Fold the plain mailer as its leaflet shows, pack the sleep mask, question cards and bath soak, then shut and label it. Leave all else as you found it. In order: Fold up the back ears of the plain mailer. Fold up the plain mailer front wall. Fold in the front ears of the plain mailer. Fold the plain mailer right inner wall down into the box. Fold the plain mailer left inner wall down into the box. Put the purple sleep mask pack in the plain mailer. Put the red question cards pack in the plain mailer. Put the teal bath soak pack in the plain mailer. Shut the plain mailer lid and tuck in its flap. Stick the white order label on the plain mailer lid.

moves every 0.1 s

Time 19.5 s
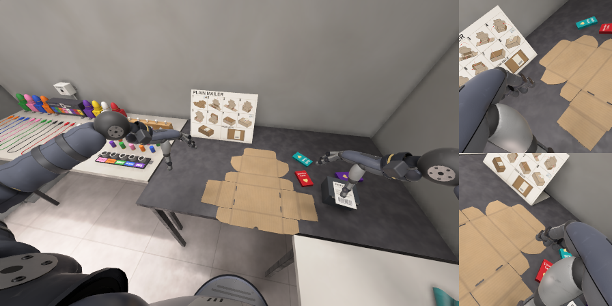C547 R574601322473596500471491595096t515488623i521606624m504606625r487607622l472604602e635573231 L450601340526596493446509416096t515512623i521394624m504394625r487393622l472396602e368573268 E508546

E447512
hold
hold
hold
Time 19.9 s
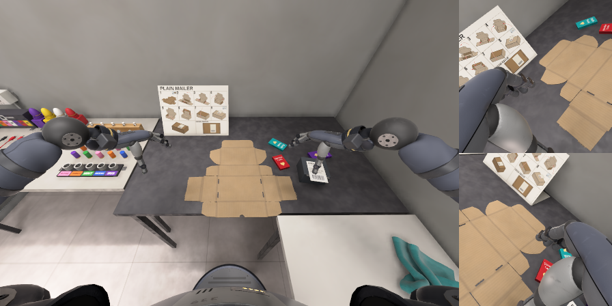C549 R561600332473596497458491590096t515488623i521606624m504606625r487607622l472604602e633572250 L436600332527596497457509410096t515512623i521394624m504394625r487393622l472396602e363572251 E500548

hold
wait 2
R499510507503496501500t500504501i500496501m500496500r500496500l500497502 L505509505502504499500t500496501i500504501m500504500r500504500l500503502
R498520513505491501500t500512501i500488501m500488500r500488500l500491505 L510518511505507499500t500489501i500512501m500512500r500512500l500509505
R497525516506489501500i500487501m500488500r500488500 L513523514505509499500t500489501i500514501m500512500r500512500
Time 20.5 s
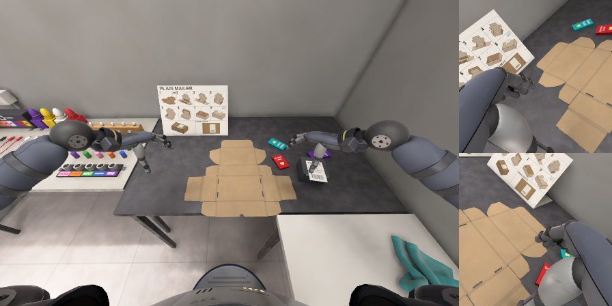C549 R560604335472596498452488587092t515493624i521600626m504601625r488601622l472601604e632575252 L437604335528596499453512412092t515507624i521400626m504399625r488399622l472399604e365576252 E500548

R498525517506490502500t500512500i500489500m500488500r500488500l501491504 L514523515505509499500t500487500i500511500m500512500r500512500l501509504
R498526516506490502500t500512500i500489500m500488500r500488500l501490503 L514523514506509498500t500488500i500511500m500512500r500512500l501510503
R498525515506490501500t500513500i500489500m500488500r500488500l500490502 L513522514506509498500t500488500i500511500m500512500r500512500l500510502
R498524515507489501500t500513500i500489500m500488500r500488500l500488501 L513522513506509499500t500487500i500511500m500512500r500512500l500512501
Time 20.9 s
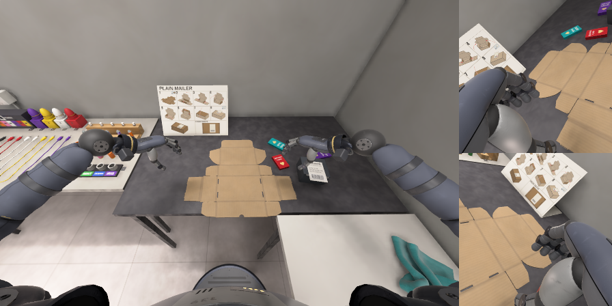C549 R559615342470595502440479577060t515509624i521584626m504585625r488585622l473587609e628583255 L443614341530595502442520421060t515491624i521417626m504415625r488415622l473413609e369585257 E500548

R498524516507489502500t500511500i500489500m500488500r500488500l500488500 L513522514506509499500t500489500i500512500m500512500r500512500l500512500
R498525517507490502500t500510500i500488500m500488500r500488500l500489500 L513523514506509499500t500490500i500512500m500512500r500512500l500511500
R498525516506490501500t500509500i500488500m500488500r500489500l500489500 L513523514506509499500t500491500i500511500m500512500r500512500l500511500
R498525516506490501500t500509500i500494500m500495500r500495500l500496500 L513522514506509498500t500491500m500505500r500505500l500504500
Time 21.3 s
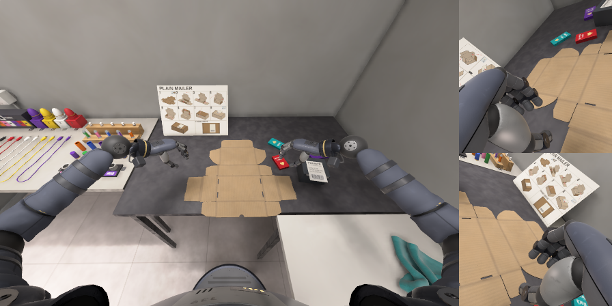C549 R558626349467594506429471565032t515522624i521569626m504570625r488570622l472572609e622593259 L449623347532595506432527432032t515478625i521431626m504431625r488430622l472428609e376593261 E500548

R497524516507489501500t500503500i500496500m500496500r500496500l500496500 L513522514506509498500t500497500m500504500r500504500l500504500
R497524516507489501500t500503500 L513522514506509499500t500496500
R498524516506490501500t500503499i500497499m500498499 L513522514506509499500t500497499i500503499m500503499
R499524516506490502500t500502500i500500499m500499500 L513522514505509499500t500498500i500501500m500501500
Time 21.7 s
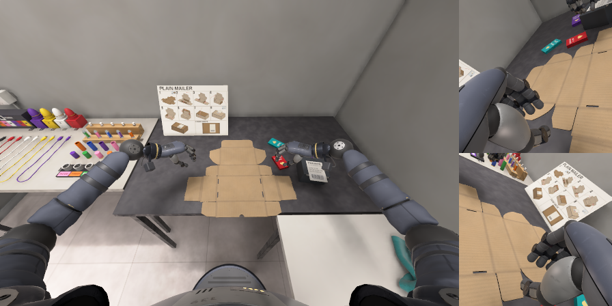C549 R557636356464593509421464550023t515527624i521565625m504566625r488566622l472568609e613601266 L455633353535593510424534444022t515472624i521435625m504435625r488434622l472432609e384601266 E500548

R499525516507490501500 L513522514505509499500
R498525516507490501500 L513522514506509499500i500499500
R498525515506490501500i500500501 L512522514506509498500
R498525512505492501500 L512522514506509499500
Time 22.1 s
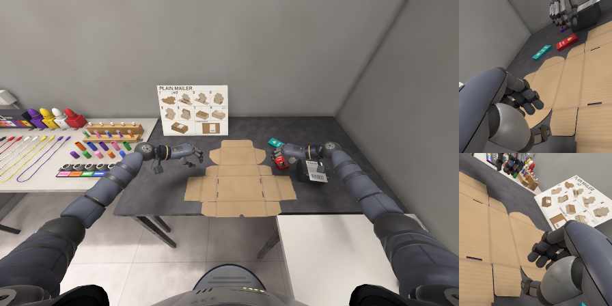C549 R556647363459591512416458534022t515528624i521566625m504565625r488566622l472568609e602605275 L460643359539591512419540458022t515472625i521435625m504435625r488434622l472432609e394607273 E500548

R497525509504494500500 L512522514506509499500
R497525505502496500500 L511523511505507499500
R498525502 L508525507503505499500
R498524500 L506525504502503500500
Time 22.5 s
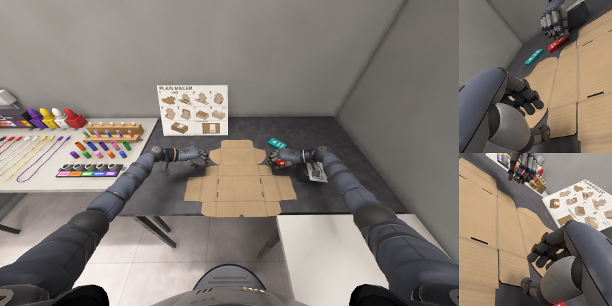C549 R555657366458590513414456527022t515528624i521565626m504565625r488566622l472568609e594607281 L465651364541590513416544469022t515472625i521435625m504435625r488434622l472432609e404611278 E500548

R498521500 L504524502
R499512500 L503523501
R500504500 L502521500
L501513500
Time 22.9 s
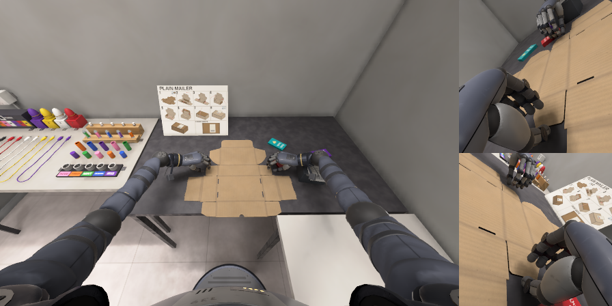C549 R554663366458590513414456527020t515530624i521565626m504565625r488566622l472568609e591607283 L467663365542590514415544471022t515472625i521435625m504435625r488434622l472432609e410613280 E500548

hold
Rt500497501
hold
Rt500496501 L502503500t500503500
R497502501 L507502502
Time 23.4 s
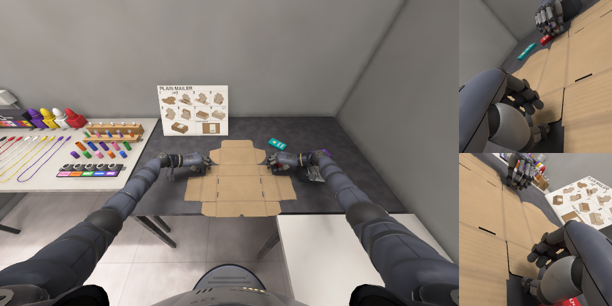C549 R554663366458590513414456527020t515530624i521565626m504565625r488566622l472568609e591607283 L467663365542590514415544471020t515470624i521435625m504435625r488434622l472432609e410613280 E500548

R493502501 L510502503500501500500t499504501
R490503502 L500502503
R489503501t500497500 L487502501
R483503501 L486502500t499504501
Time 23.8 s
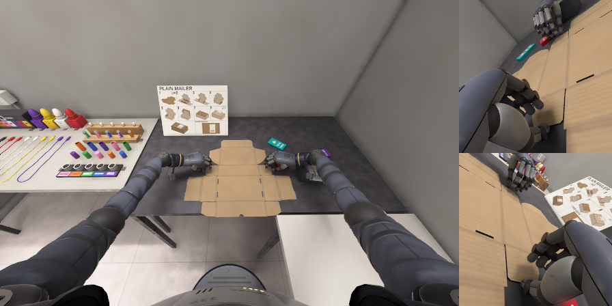C549 R551663367458590513414456527022t515528624i521565626m504565625r488566622l472568609e590608283 L466663366542590514415544472019t515469624i521435625m504435625r488434622l472432609e411613281 E500548

R478503500e497503498 L493501500t499505501
R483502499 Lt499506501
R492502499
Rt502501501 L501499500t500505501
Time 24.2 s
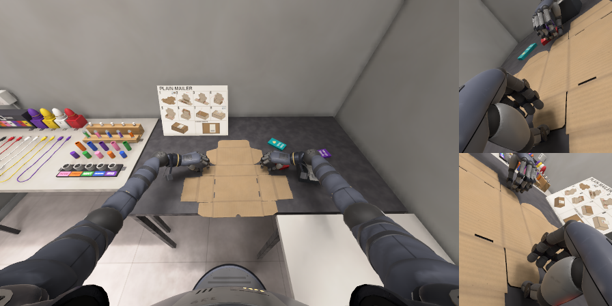C549 R546663367459590513414457527026t513525624i521565626m504565625r488566622l472568609e590609283 L465663366542590514415544472022t514472624i521435625m504435625r488434622l472432609e410613281 E500548

Rt503502501 L501496500
R497500499t503502500 L502494500e494497499
R496497499t503502500 L503493501t501500500
R496494499 L505492501499500501500t501497500
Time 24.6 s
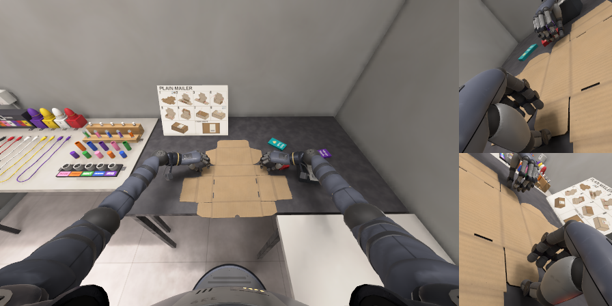C549 R545662367459590513414457527025t514525625i521565626m504565625r488566622l472568609e590609282 L466661366541590514415544472028t514478625i521435625m504435625r488434622l472432609e409612280 E500548

R496492499 L507492500499500504500t501495499
R495492499500500499500t502506499 L509490500498500508500t502492499
R493492500499500496500 L511490501496500511500t503490498
R491491501498500492500t503509498 L512490502495500514500t504488498
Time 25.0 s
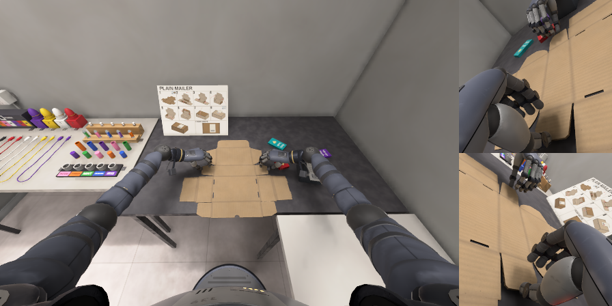C549 R544660367460591513413458527028t514522625i521565626m504565625r488566622l472568609e592608282 L468658366533594511411535471030t513480626i521435625m504435625r488434622l472432609e407609283 E500548

R489490501496500489500t504511498 L514492502494500515500t504486498
R488490501495500487500t504513498 L515493501494500515500t504484497
R486491501495500485500t504514497 L516494501495500516500t505483497
R485493501495500485500t504516497 L519495501494500518500t505481496
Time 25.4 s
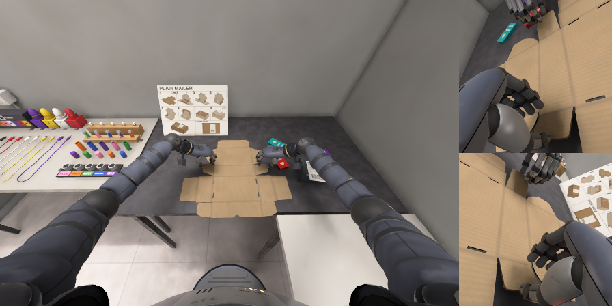C549 R541656367481598506407480529028t514522625i521565626m504565625r488566622l472568609e594604285 L472654367508600503405508469030t513480625i521435625m504435625r488434622l472432609e409602291 E500548

R484494501494500485500t505516497 L520497502494500518500t506480496
R481496502494500483500t505517496 L514500501496500511500t506480496
R480498502494500482500t506517496 L506501500t506479495
R485500501496500488500t505518496 L491497498501500495500t506478495
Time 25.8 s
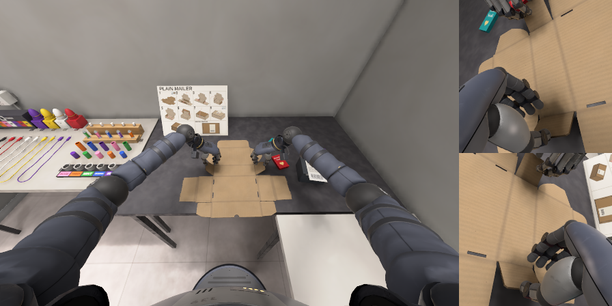C549 R536653368506600499405506530026t514524625i521565626m504565625r488566622l472568609e589598294 L475652367489599497406489469026t514476625i521435625m504435625r488434622l472432609e414597298 E500548

R492501500t505518496 L478493495503500489500t506479495
R506497498501500505500t504518496 L462496483504499484500
R521489495503500511500t501505499 L452500469506499481500t500502501
R539490482505501516500t497491502 L447502460507500479500t497513504e446512440
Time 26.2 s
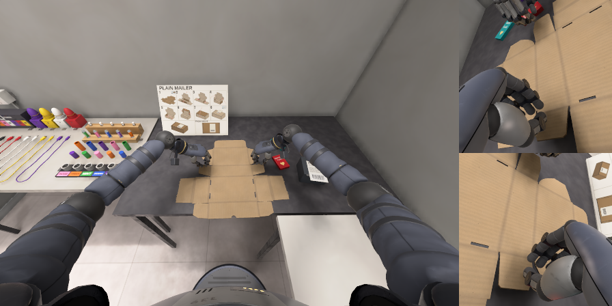C549 R537651366506600498405506529009t519541621i521565626m504565625r488566622l472568609e593597290 L465650361506600502405507468006t519456620i521435625m504435625r488434622l472432609e398602282 E500548

R549497468506501519500t497488503 L448504459507500479500t496514504
R555503461506500520500t497490502 L451508462506500481500t497510502
R555506462506500520500e537506446 L457512466505500483500
R552510465506500519500 L472519478504500489500
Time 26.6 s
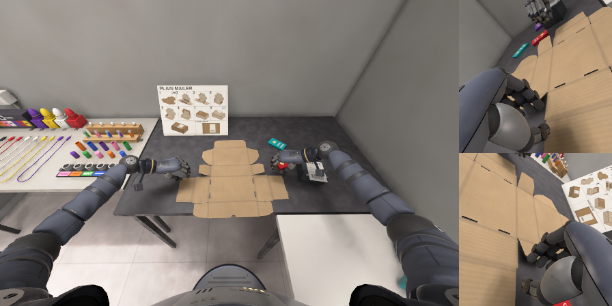C549 R556650355479597507407478529021t516529624i521565626m504565625r488566622l472568609e610602270 L445652346534593512412536470020t516470624i521435625m504435625r488434622l472432609e383605260 E500548

R545513468505500517500 L487525489502500495500
R529519478503500512500 L498526496500501498500
R512525489501500506500 L500522499
R500526496 L500513500
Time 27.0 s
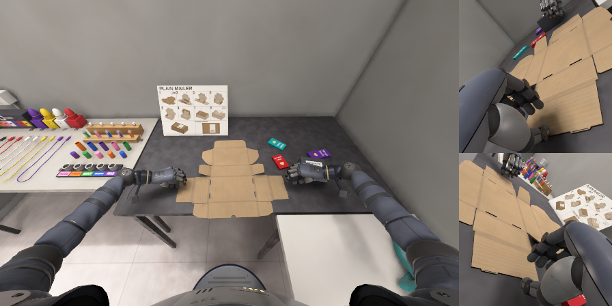C549 R571658343458590514414456527022t515528624i521565626m504565625r488566622l472568609e613605258 L440662341542590514415544472021t515471624i521435625m504435625r488434622l472432609e386610257 E500548

R498522499
R498513500 L500504499t499503501
R500504500 Lt499505501
L502503500t499506502
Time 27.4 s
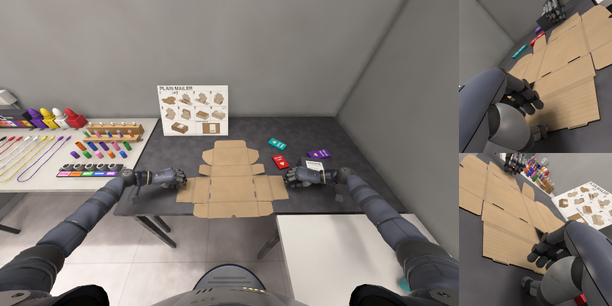C549 R571663343458590513414456527021t515529624i521565626m504565625r488566622l472568609e611608259 L440663342542590514415544472018t515468623i521435625m504435625r488434622l472432609e387610257 E500548

Lt499507502
R499500500 L500502500t499507502
R493492502500499500500t500498501 L493495497500499500500t499507501
R487486503500498500500t501497501 L486489494500498500500t499508501
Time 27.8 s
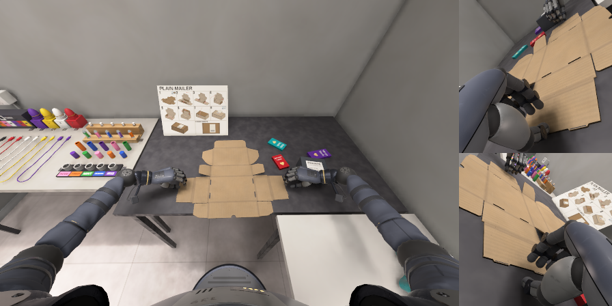C549 R570662343458590513414456527022t515529624i521565626m504565625r488566622l472568609e611607259 L439662341541590514415544471022t515472625i521435625m504435625r488434622l472432609e385609256 E500548

R489495502t500499501 L488497495500498500500t499504500
R493510501t500501500 L495510496t500498500
R497512501 L499512498
R500505501 Lt501497500
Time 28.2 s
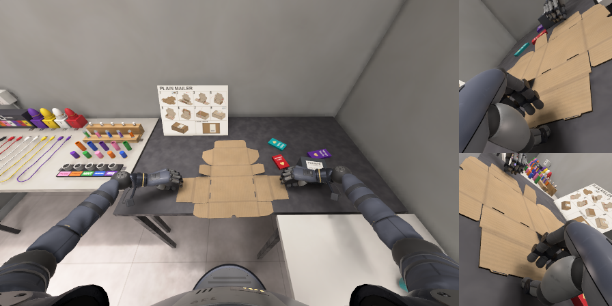C549 R567663344458590512414456525022t515529625i521565626m504565625r488566622l472568609e610608261 L436663340541590515415544470023t514473625i521435625m504435625r488434622l472432609e385609254 E500548

Rt500499500
L502503500
Rt500497500 L503503501t500501500
R497501500 L506503501
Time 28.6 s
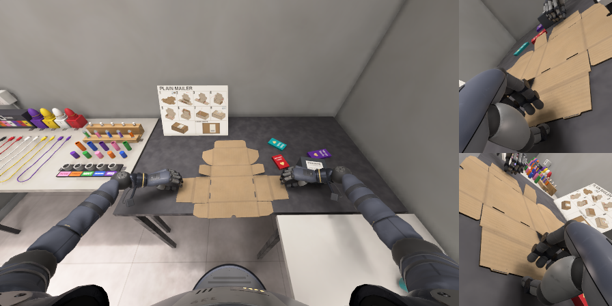C549 R567663344458590512414456525020t515530624i521565626m504565625r488566622l472568609e609609260 L436663340541590515415544470020t515470624i521435625m504435625r488434622l472432609e385609254 E500548

R493501500 L509502501
R491501500t500498501e501499501 L511501500t500503500
R491501500 L511501500
R494501500
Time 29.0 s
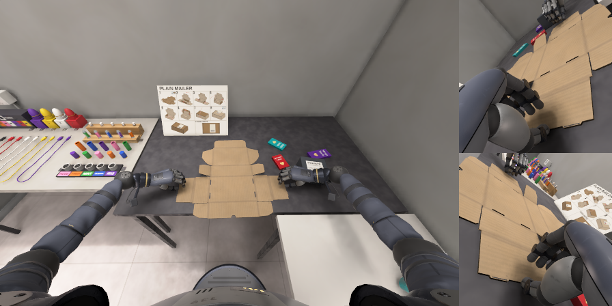C549 R564663344458590512414457525022t515528625i521565626m504565625r488566622l472568609e610608260 L439663340541590515415544470022t514472624i521435625m504435625r488434622l472432609e386610254 E500548

R496501500t500498500 Lt501502501
R497499500 L502499500e497497501
R497496500 L502495500
R496493500t501501500 L503493501t502500500
